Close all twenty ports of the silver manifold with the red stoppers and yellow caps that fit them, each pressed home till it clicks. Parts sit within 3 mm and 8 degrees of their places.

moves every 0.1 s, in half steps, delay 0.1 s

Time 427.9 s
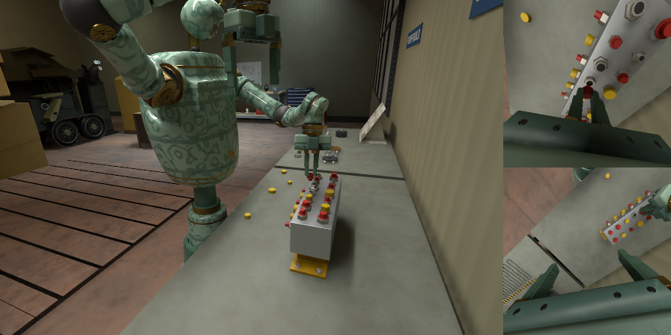C520 R500507390500600500573500569110e433473373 L545582442497598480599501486014e531544522

L502506494498498500500
hold
hold
L500504502
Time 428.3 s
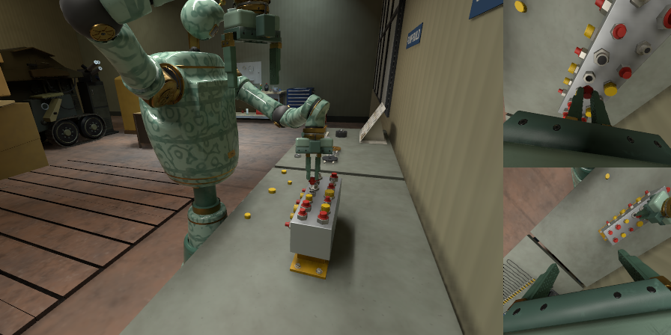C520 R500507390500600500572500569110e433473373 L545583439498598479599500488014e530544519

L502518504
L502536508
L502542508
L500540504
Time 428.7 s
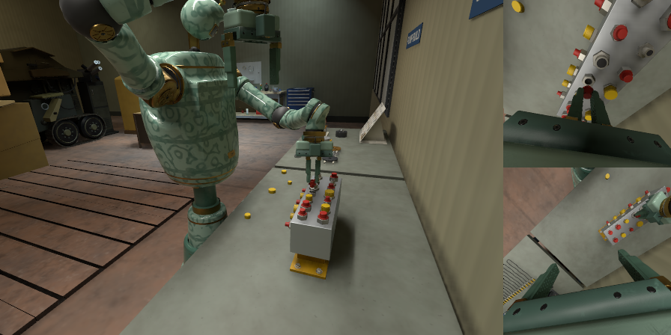C520 R500507390500600500573500569110e433473373 L545587440497598479599500488014e529546520

L500534500
L500534502
hold
L502520502
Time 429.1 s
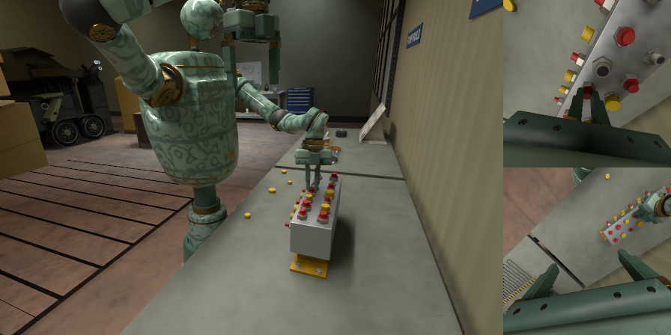C520 R500507391500600500573500569110e433473373 L545593440498598478599500488014e527548521

L502522502
L502524502
hold
L502522502
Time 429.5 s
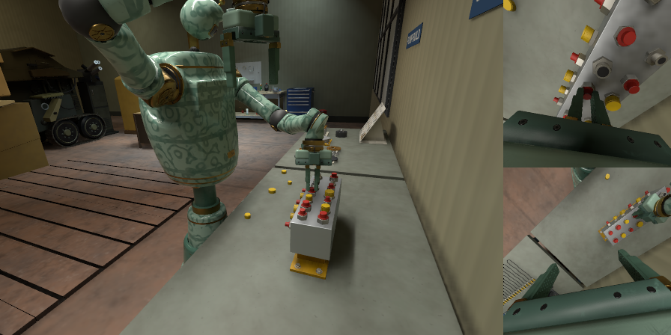C520 R500507391500600500573500569110e433473373 L545593440498598478599500487014e527549521

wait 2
L502502500502500500500
L502504502
L502502502
L502502502502498500510
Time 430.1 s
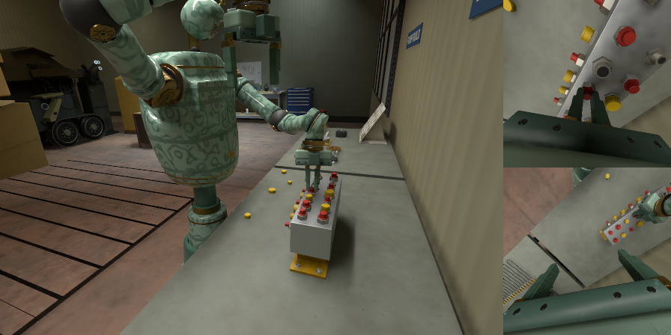C520 R500507390500600500573500569110e433473373 L545593440498598478599500487014e527549521

L502500502
hold
L500496500
L498492500500500500506
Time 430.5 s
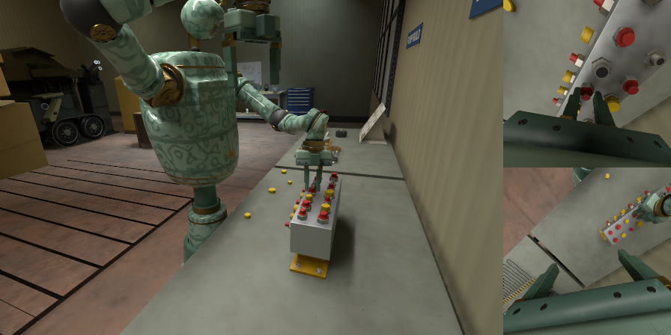C520 R500507390500600500573500569110e433473373 L546594441498598479599500488024e527549521

L498480502
L494468504500502500505
L476468514500508500500
L452474526500512500500
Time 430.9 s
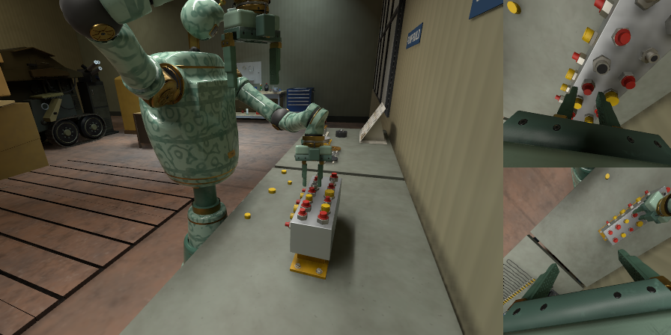C520 R500507390500600500573500569110e433473373 L545589441498598479599500487035e528547521

L428494539500516500500
L414518547500520502500
L410536547502520502500
L410544547502520502500
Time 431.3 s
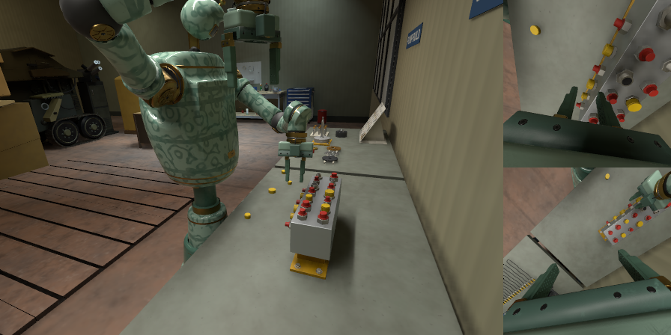C520 R500507390500600500573500569110e433473373 L529589449495598479597500475035e529552529

L414550545502522500500e470548540
L416556543500522500500
L420562541500520502500
L422566543502520502500
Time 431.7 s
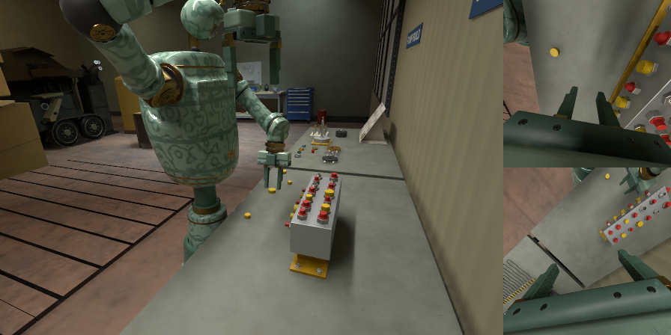C520 R500507390500600500573500569110e433473373 L512600458492598480592499461035e523562538

L424566541502522500500
L426566539500520500500
L432566535500518500500
L442562530500518500500
